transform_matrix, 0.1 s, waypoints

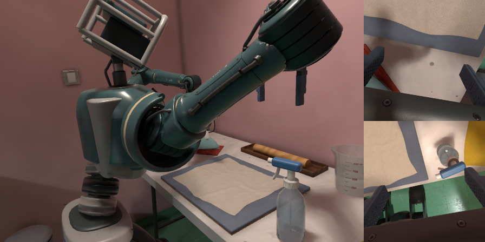R 373 -266 1096, 0 0 -100, 0 -100 0, 110. L 372 156 924, 1 0 -100, -100 0 -1, 110. Base. Camera -165 -686 1209, 48 85 -23, 86 -50 -9
right matrix: 1.000 0.000 -0.002 0.373 0.000 -1.000 0.001 -0.266 -0.002 -0.001 -1.000 1.096; gripper: 0.110
left matrix: 0.001 -1.000 0.005 0.372 -1.000 -0.001 0.005 0.156 -0.005 -0.005 -1.000 0.924; gripper: 0.110
base: 0.000 0.000 0.000

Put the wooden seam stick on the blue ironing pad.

right matrix: 1.000 0.000 0.000 0.372 0.000 -1.000 0.001 -0.266 0.000 -0.001 -1.000 1.097
left matrix: 0.001 -1.000 0.007 0.372 -1.000 -0.001 0.004 0.156 -0.004 -0.007 -1.000 0.924
base: 0.024 -0.012 0.002
